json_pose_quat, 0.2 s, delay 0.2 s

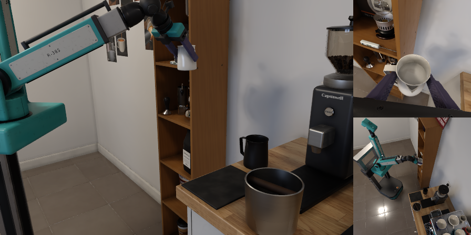R 653 311 1231, 37 60 -71, 85 -53 -1, 75. Camera 819 -875 1347, -17 94 -30, 99 17 -3
{"arm": {"position": [0.653, 0.311, 1.231], "rotation": [0.189, -0.808, -0.448, -0.332], "gripper": 0.075}}

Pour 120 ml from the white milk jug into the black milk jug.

{"arm": {"position": [0.718, 0.241, 1.187], "gripper": 0.065}}
